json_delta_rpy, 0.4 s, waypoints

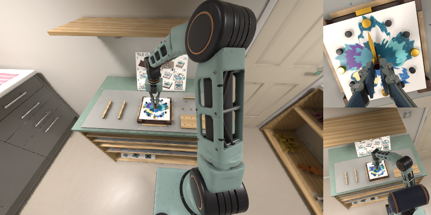R 489 212 959, 0 0 -100, 2 -100 0, 12. Base. Camera -3 140 1490, 65 4 -76, 6 -100 0

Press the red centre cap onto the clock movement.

{"arm": {"position": {"x": 0.2, "y": -0.9, "z": -8.2}, "grip": 0.04}, "base": {"forward": 0.1, "left": -0.1, "turn_left": 0.0}}
